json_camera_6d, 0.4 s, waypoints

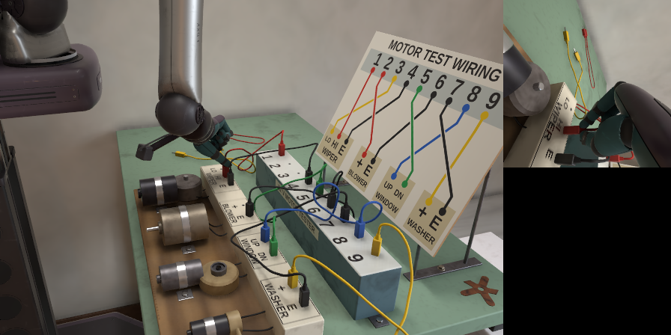R -60 -13 958, 49 64 59, -26 -54 80, 0, tips 9 39 124, 16 54 126, 7 45 65, -10 42 57, -22 41 52. Base. Camera 489, 0 -90 -43
{"arm": {"position": [-0.060, -0.013, 0.958], "rotation": [-0.830, 0.549, 0.098, -0.263, -0.540, 0.800], "gripper": 0.000, "thumb": [0.009, 0.039, 0.124], "index": [0.016, 0.054, 0.126], "middle": [0.007, 0.045, 0.065], "ring": [-0.010, 0.042, 0.057], "little": [-0.022, 0.041, 0.052]}, "base": [0.000, 0.000, 0.000]}

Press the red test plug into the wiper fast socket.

{"arm": {"position": [-0.061, -0.010, 0.958], "rotation": [-0.834, 0.544, 0.091, -0.260, -0.533, 0.806], "gripper": 0.000, "thumb": [0.015, 0.035, 0.124], "index": [0.016, 0.056, 0.125], "middle": [0.007, 0.044, 0.072], "ring": [-0.010, 0.040, 0.062], "little": [-0.021, 0.041, 0.055]}, "base": [0.000, 0.000, 0.000]}
